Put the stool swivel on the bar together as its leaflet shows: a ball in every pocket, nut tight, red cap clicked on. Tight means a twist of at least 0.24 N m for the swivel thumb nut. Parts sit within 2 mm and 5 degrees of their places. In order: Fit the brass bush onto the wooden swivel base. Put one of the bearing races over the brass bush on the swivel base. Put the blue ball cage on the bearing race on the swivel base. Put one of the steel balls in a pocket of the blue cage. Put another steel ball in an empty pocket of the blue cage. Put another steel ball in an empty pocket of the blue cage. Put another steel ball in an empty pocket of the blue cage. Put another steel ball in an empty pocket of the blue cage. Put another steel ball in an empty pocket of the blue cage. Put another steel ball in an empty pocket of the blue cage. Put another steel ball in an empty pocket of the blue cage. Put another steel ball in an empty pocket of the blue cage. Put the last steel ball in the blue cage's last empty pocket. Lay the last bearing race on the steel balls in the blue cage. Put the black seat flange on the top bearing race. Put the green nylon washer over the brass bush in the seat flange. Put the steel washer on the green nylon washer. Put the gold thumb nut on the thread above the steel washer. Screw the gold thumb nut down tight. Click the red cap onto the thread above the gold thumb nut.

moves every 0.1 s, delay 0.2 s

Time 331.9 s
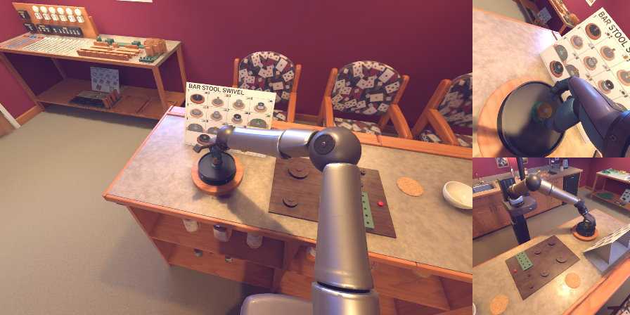C547 R481672408500600500462500592046t510513625i524574625m506574626r490541565l479539560e552581328

R516499478t501503500e507481489
R528498494500500500500t500499500e515491494
R534499508t499498500
R535501514m499494499
R520501520m499491499
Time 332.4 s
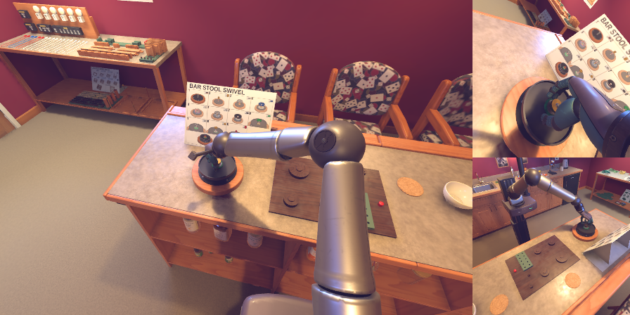C547 R480672400499600501461499592042t516520624i524574625m508580626r490541565l479539560e551575325

R500500525i498493499m499495499
R481499517m500499500
R474500503i499499500m500501500
R474499492
R474498486i500501500
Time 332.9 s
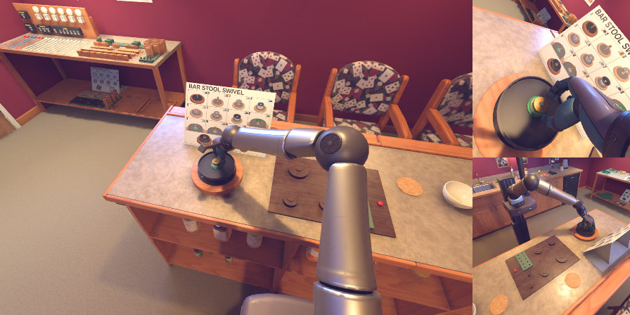C547 R484672409500600500461500592039t515519624i524574625m506573625r490541565l479539560e554581328

R483498477t507507500
R498499470t506510500
R516500478t502504500e507480489
R528498494t499500500
R534499508
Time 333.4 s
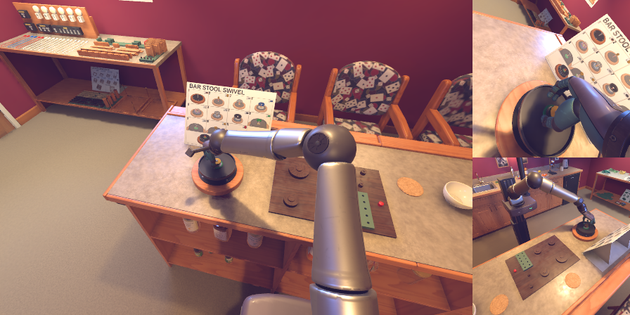C547 R476672402500600500461500592040t516519624i524574625m506574625r490541565l479539560e549578327

R535500514m499494499
R520501520m499491498
R500500524i498493500
R481500517m499500500
R474499503i500499500m500501500
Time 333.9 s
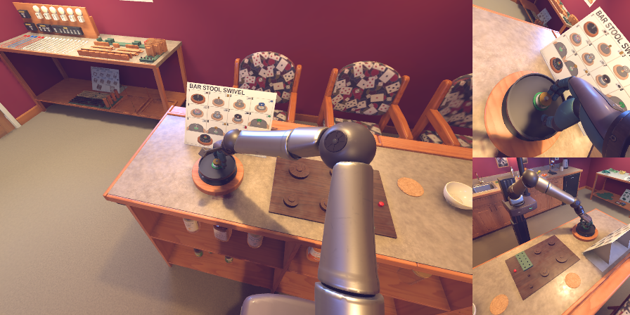C547 R488672405500600500461500592041t515520624i524578625m506574625r490541565l479539560e556577326

R474499492m500501501
R475498486
R483498477t507507500
R498499470t506510500
R516499478t502503500
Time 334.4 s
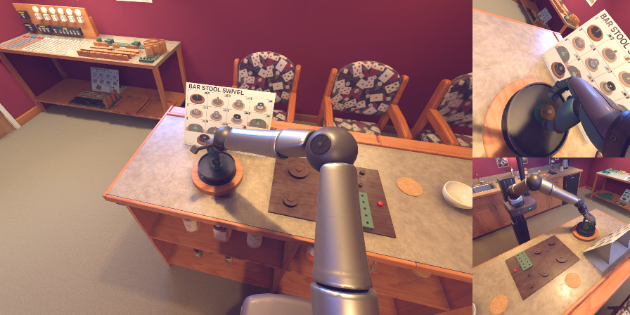C547 R478673407500600500461500592047t511512624i524574625m506574625r490541565l479539560e549581329

R528498494t499500500
R534499508e520501498
R535501514m499494498e520506501
R520501520m499491498e509514507
R500500525i498493500
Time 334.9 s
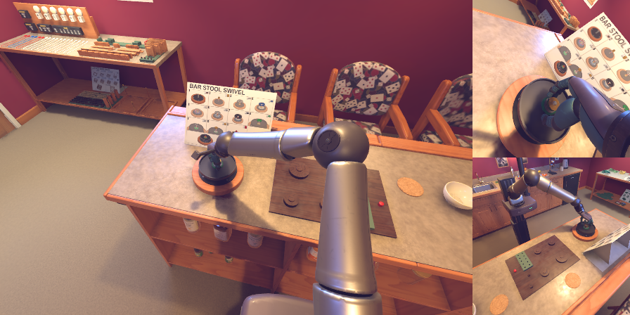C547 R483672401500600501461499592044t515520624i524576625m507581627r490541565l479539560e554575325

R481500517i499495500m500499500
R474500503i500499500m500501500
R474499491
R475498486t505503500i500501500
R483499476t508507500
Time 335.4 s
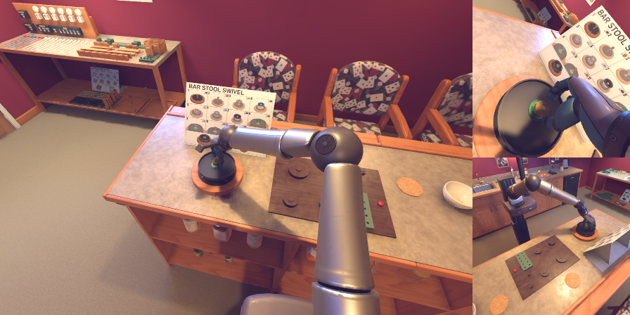C547 R483673409500600500462500592042t510516624i523573625m506573625r490541565l479539560e552582328

R497499470t507509500
R515499478t502503500
R528498495t499500500
R534499508
R536501514
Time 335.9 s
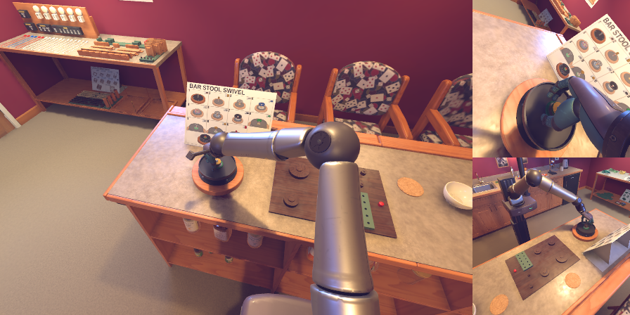C547 R478673400500600500462500592039t517521624i524574625m506575625r490541565l479539560e550576326

R520501520m499491499
R500500524i498493499
R481499517m500499500
R474500503i500499500m500501500e479507505
R474499492m500502500
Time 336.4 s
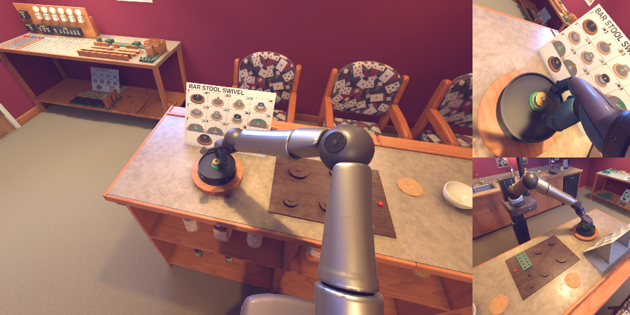C547 R486673407500600500462500592039t515520624i524575625m506573625r490541565l479539560e556580327

R474498486
R483499476t508507500
R497499470t507509500
R516499478t502504500
R528498495t499500500
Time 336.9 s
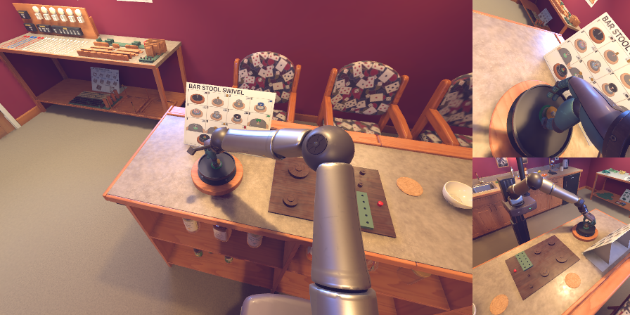C547 R476673405500600500461500592042t514517624i524574625m506574625r490541565l479539560e548580328

R534499508
R535501514m499494499
R520501520m499491499
R500501524m499496499
R481499516m500499500
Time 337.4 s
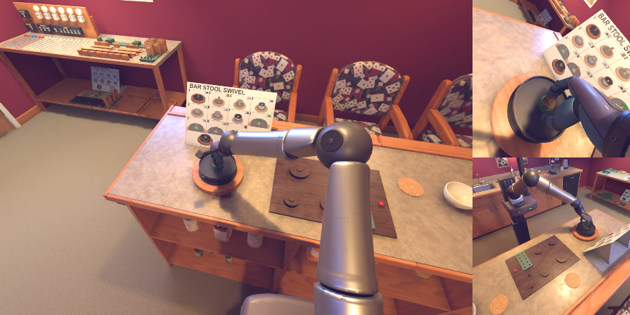C547 R485672403500600500461499592044t515520624i525580626m507577626r490541565l479539560e555576325

R474500503m500501500
R474499492
R475498488m500501500
R488498487t508507500e489492497
R505499488t507509500
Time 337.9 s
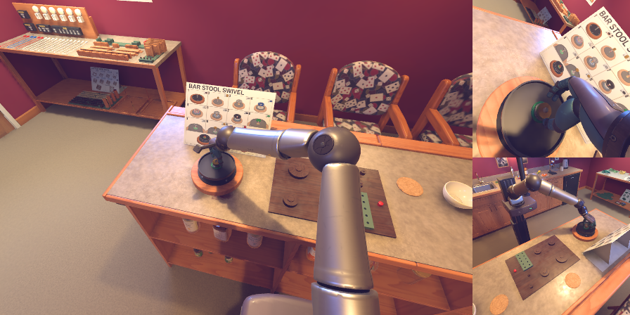C547 R481673408500600500461500592045t509513624i524574625m506574625r490541565l479539560e551582329

R517499492t502505500
R517499496t499500500
R510499499
hold
hold
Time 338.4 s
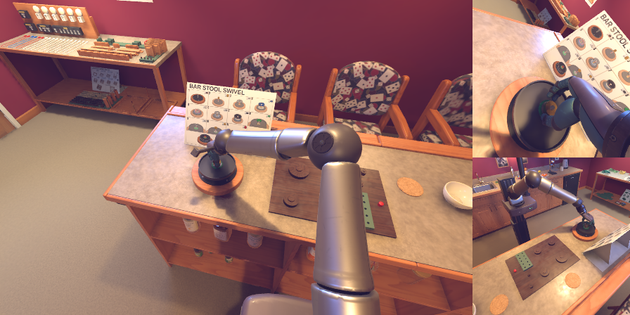C547 R481673405500600500462500592038t516521624i524574625m506574625r490541565l479539560e551578327

hold
hold
hold
R493499496
R486499492
R486499484
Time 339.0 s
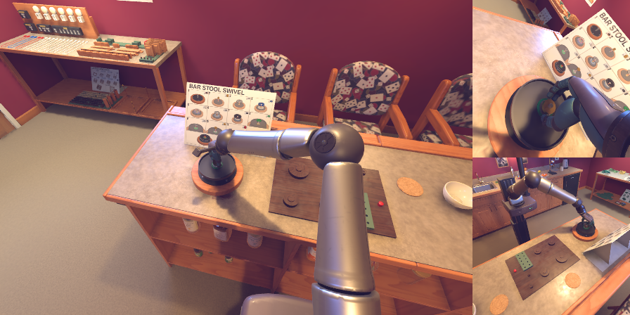C547 R481673405500600500462500592040t515519624i524574625m506574625r490541565l479539560e552578327

R494499481
R510499488
R523499501
R534500510
R536500514m499493499
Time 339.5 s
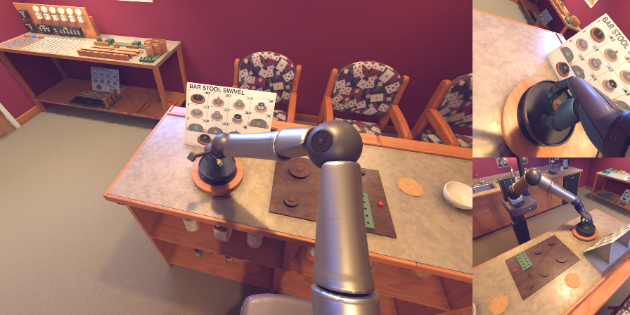C547 R479673400500600500461500592042t515519624i524574625m507578626r490541565l479539560e550575325

R520500520m499491499
R500500524
R481500517i499495499m500500499
R474500503i500499500m500502500
R474499492
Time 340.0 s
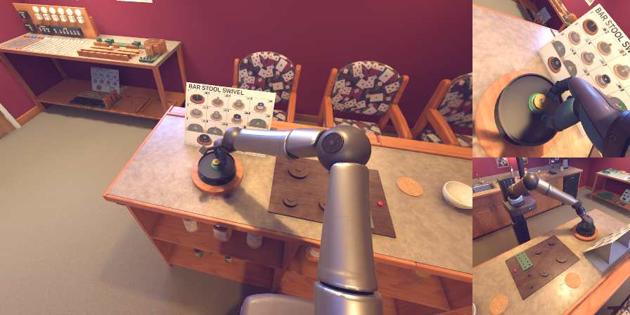C547 R485673408500600500461500592039t515519624i524574625m506573625r490541565l479539560e555579327

R475498486i500501500e480495498
R484499477t507507500e485485493
R498499470t506509500
R516499478t502503500
R528498494t499500500
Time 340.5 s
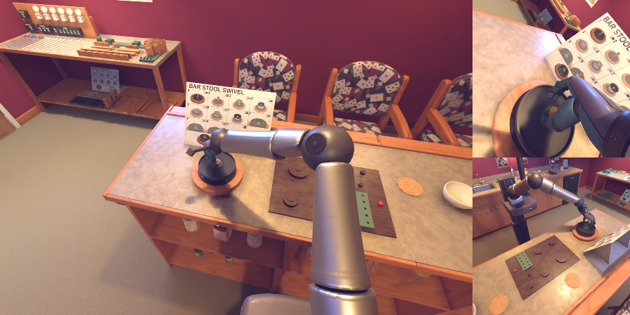C547 R476673404500600500461500592041t515519624i523574625m506575625r490541565l479539560e548580328

R534499508
R535500514m499493499
R520500520m499490498
R500500524i498493500
R481500516i499495500m499500500
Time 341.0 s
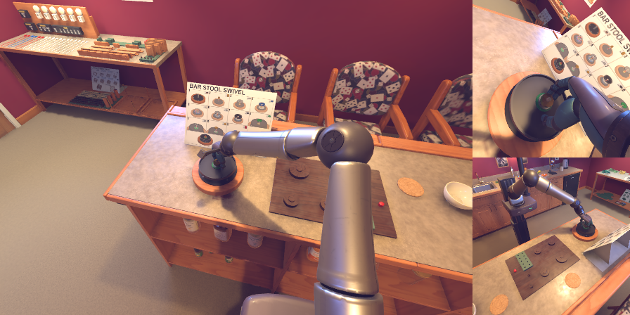C547 R487673403500600500461500592043t515520624i525580626m506575625r490541565l479539560e555576325

R474500503i500499500m500502501
R474499492
R475498486
R483499477t507506500
R497499470t507509500
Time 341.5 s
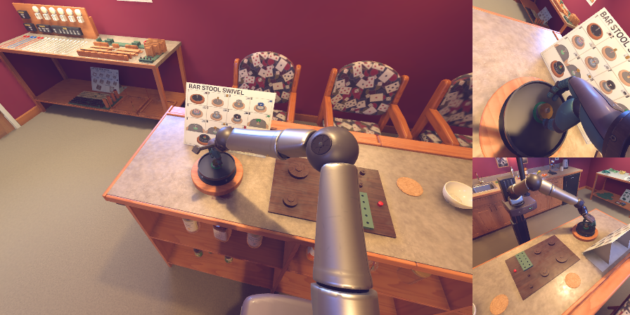C547 R479673408500600500461500592046t509513624i523574625m506574626r490541565l479539560e551581329

R515499478t502503500e506481489
R528498494e515491494
R534499508t498499500e521501499
R536500514m499494498e523507502
R520501520t499499500m499490498e512515507
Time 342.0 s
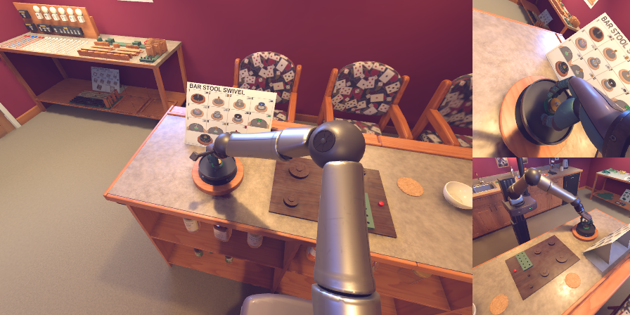C547 R481673401500600501461499592042t516520624i523574625m508582627r490541565l479539560e551575325

R500500524e497523513
R481500517i499495500m500499500e485520512
R474500503i500499500m500502500
R474499492
R475498486i500501500
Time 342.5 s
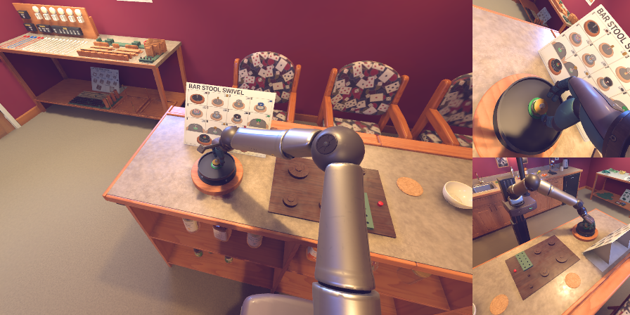C547 R483673409500600500462500592040t513518624i523573625m506573625r490541565l479539560e553581328

R483499477t507507500
R497499470t506509499
R516499478t502503500
R528498494t499500500
R534499508
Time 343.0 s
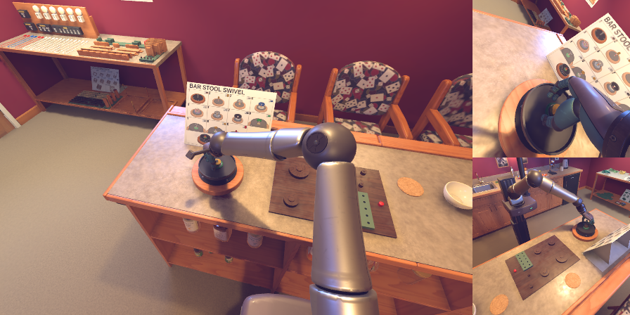C547 R477673401500600500461500592039t516521624i523574625m506575625r490541565l479539560e548577326

R535501514t499499500m498493499
R520501520m498490499
R500500524i499493499
R481499517i500495499m501500500
R474500503i500499500m501502500
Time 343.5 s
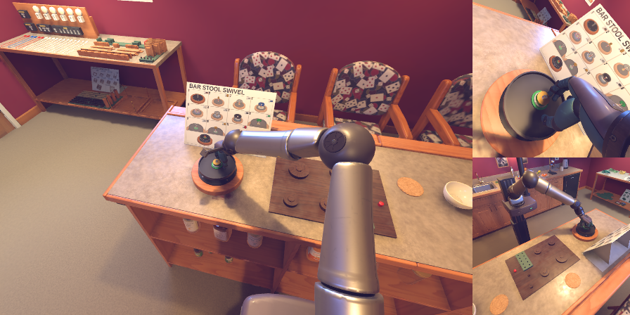C547 R487673406500600500462500592040t515520624i524576626m506573625r490541565l479539560e556577326

R474499492
R475498486e479495499
R483499476t507507500
R497499470t507509500
R515499478t502504500
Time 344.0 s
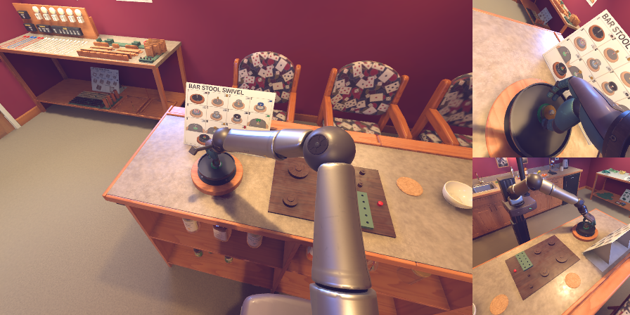C547 R477673406500600500461500592045t513515624i524574625m507574625r490541565l479539560e549581329

R528498495t499500500
R534499508
R535501514m498494499
R520501520m498491499
R501500524i498493499m499495499
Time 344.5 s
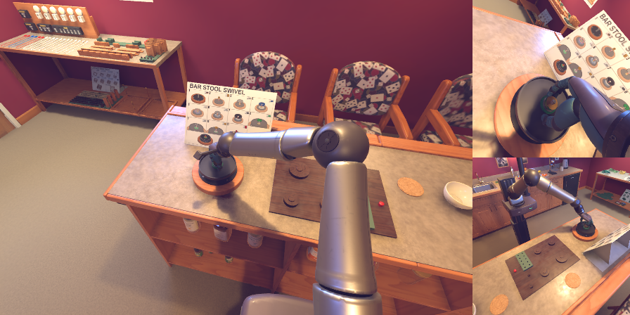C547 R484673402500600500461499592044t515520624i525579626m507580626r490541565l479539560e553575325

R481499516m500499500
R474500503m500501500
R474499492
R475498486t504503500i500501500
R483498477t507507500e485485493
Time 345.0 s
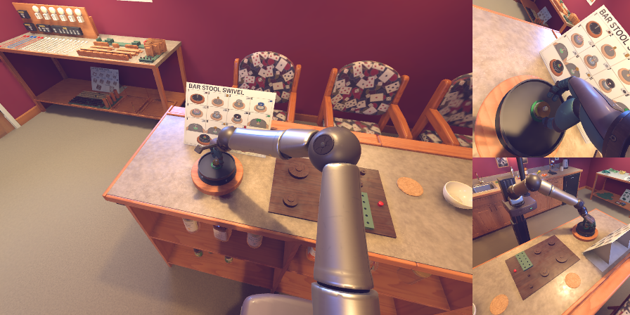C547 R482674408500600500462501592044t510515624i523574625m506574625r490541565l479539560e552582328

R497499470t506509500
R515499478t502503500
R528498494t499500500
R535499508
R536501514t499499500m499494499
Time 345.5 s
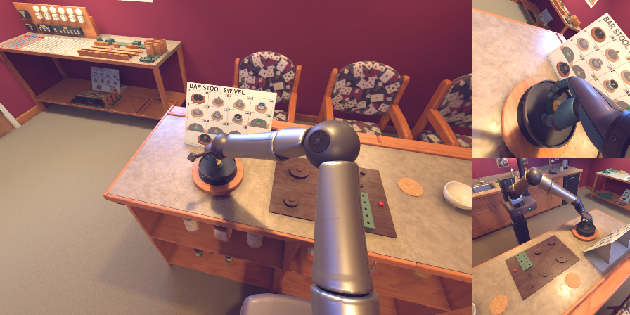C547 R479673400500600500461499592040t516521624i524575625m507578626r490541565l479539560e548575326

R520501520m499490498
R501500525i498493500
R481499517i499495500m500499500
R474500503i500499500m500502500
R473499491m500502501
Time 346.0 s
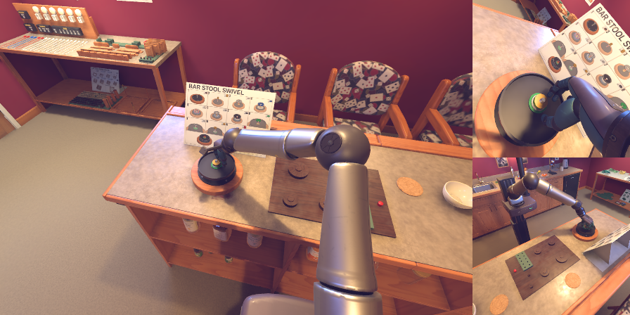C547 R486674408500600500462500592039t515520624i524575625m506572625r490541565l479539560e555579327

R475498488
R486498486t509505500
R504498488t508509500
R517499492t503504500
R518498496t500501500
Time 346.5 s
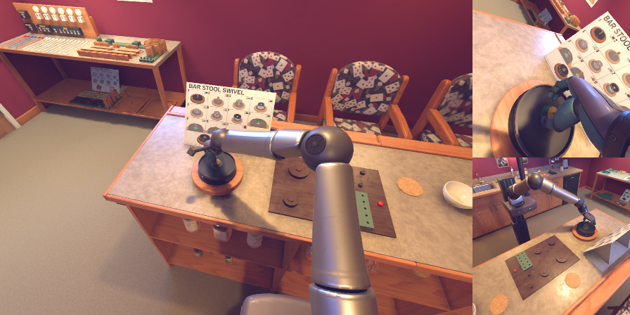C547 R477674406500600500461500592041t515518624i524574625m506575626r490541565l479539560e549581328

R510499499t498499500
hold
hold
hold
hold
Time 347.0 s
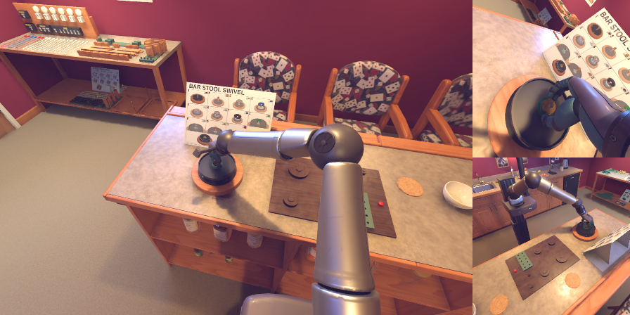C547 R482674405500600500462500592040t515520624i524574625m506575626r490541565l479539560e552578327

hold
hold
hold
R502498499502500501500
R504498498504500502500e495492496
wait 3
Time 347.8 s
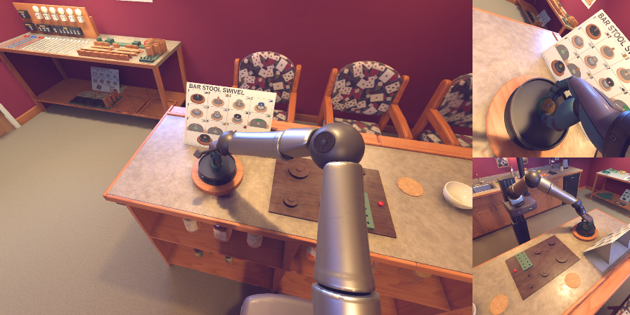C547 R482674405499600503462497592040t515520624i524574625m506575626r490541565l479539560e551577326

hold
Rt500505500i500496500m500494500
hold
Ri500496500m500494500
Rt500504500i500496500m500494499
Rt500504500i500496500m500499499
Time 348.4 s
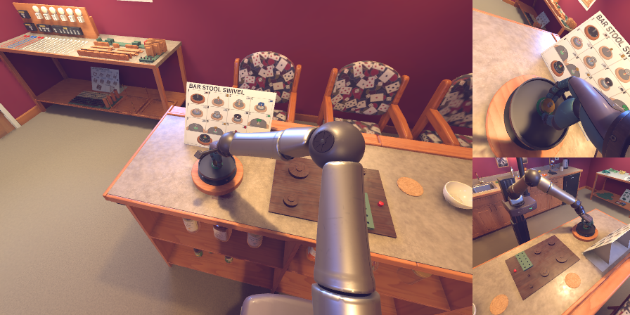C547 R482673405498600503462496592031t515524624i524571625m506569626r490541565l479539560e551576326

Rt500501500i499500500m500498499
Rt501512497i499495499m500493498r500500499l500501499
Rt502523493i499489497m500487496r500500497l501500497
Rt502522493
Rt502523493i499488497m500487495r500500497l501501497
Ri498488497r500500497l501501497
Rt503523492m499487495
R500499498500503500500t503524492i498487497r500500497l500500498
R500499498500516500500t503525491l500500498
R500499498500531500500i498486496m500487495r500501497l500500498
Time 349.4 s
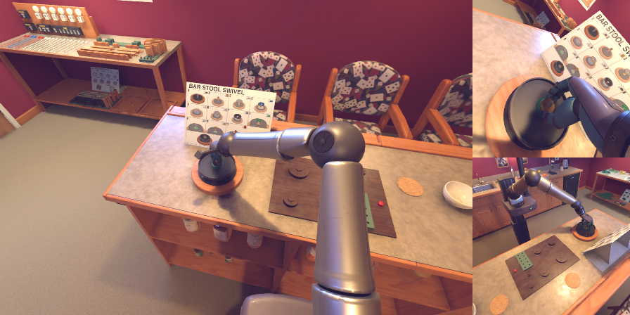C547 R482673405498600503462496592026t515527624i524569625m506567625r490541560l479540555e551576326

R499499498501542500500t505528490i498484495m500486494l500501498
R500499498501547500500t507530489i497483495m500484494
R501498499501549499500i497484495m500483493r499501498l500501499
R501498498500547499500t509530488l500501499
R501498498500533499500t510530488r499501499
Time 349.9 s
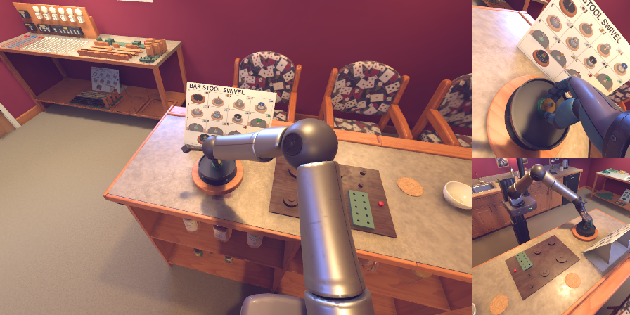C547 R482674405500600504511496599024t511528624i525567625m506567625r490541557l479541552e536572323

hold
Rt513530488r500501500
hold
R503499498500501500500
hold
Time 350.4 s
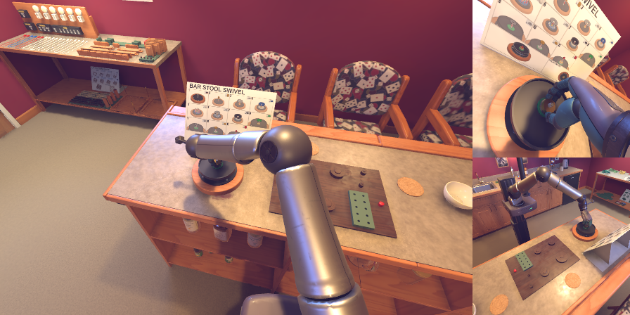C547 R482673404502600504545496589024t510528623i525567625m506568626r490543556l478542551e526576323

Rt513530488m499482492
hold
Rt514530488
hold
hold
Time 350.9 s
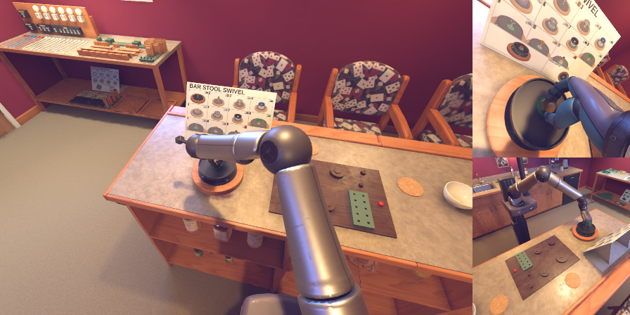C547 R482673404502600504545496589024t512528624i525567625m506567625r490543556l478542551e526576323

Rt506516496i498492498m500491497
Rt499500500i500499500m500500501
Rt498498500i500502500m500502500
R502499498t499496500i500504500m500504500
Rt500492500i499507500m500508499r500499502l500499501
Rt502492500i499508500m500505500r500498504l500499503
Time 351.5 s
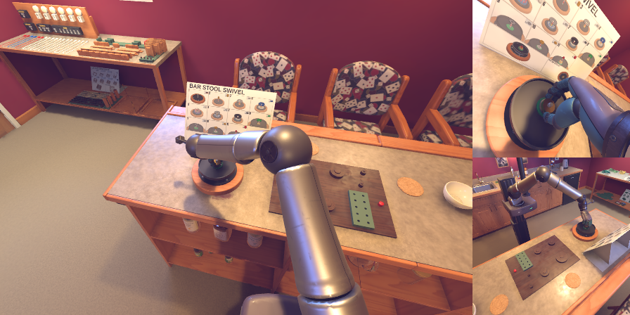C547 R482673404502600504545496589028t513526624i526569625m506569626r490543556l478542551e526576323

Rt502496500i499503500r500499503l500499503
Ri499499500r500499506l501498506
Rt501501500l500500503
Rr500499505l500501503
Rr500500502l500500502
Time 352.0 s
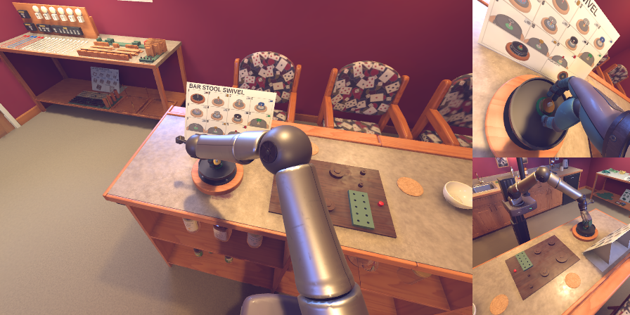C547 R482673404502600503546496589042t514518624i524576625m506575626r490541560l478540555e526576323

Rr500500502l501499503
hold
hold
R501499499500495500500
R501499499500490500500
R502499499500483500500
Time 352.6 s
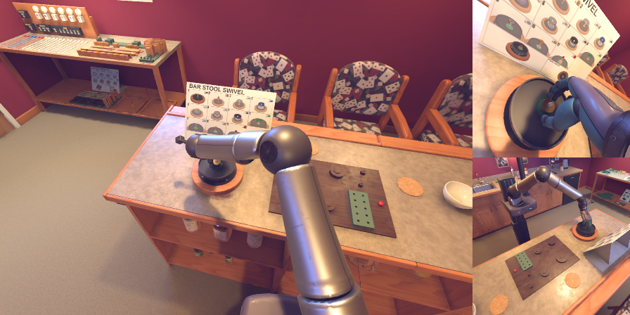C547 R482673404502600503546496589040t515519624i524574625m506575626r490540566l479539560e526576324

R502499499500480500500
R501498499500477500500
R501498500501477501500
R501499499500476501500
R502499499500478501500
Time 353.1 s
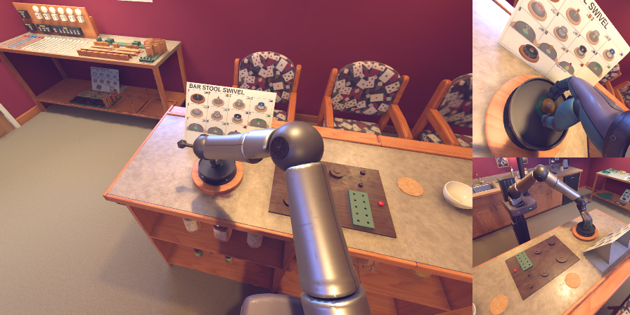C547 R482673405501600504524496597040t515519624i524574625m506575626r490540566l479539560e531574323

R501498499500485500500
R501499499
hold
hold
hold
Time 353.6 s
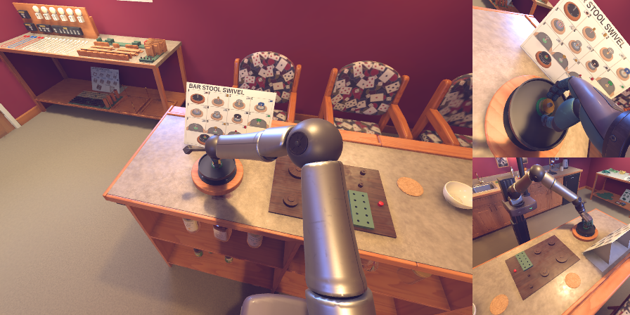C547 R482673405500600504496496600040t515519624i524574625m506575626r490540566l479539560e538573323

Rt500505500i500495500m500494499
hold
Ri500495500m500494500
Rt500504500i500495500m500495500
Ri500495500m500495500
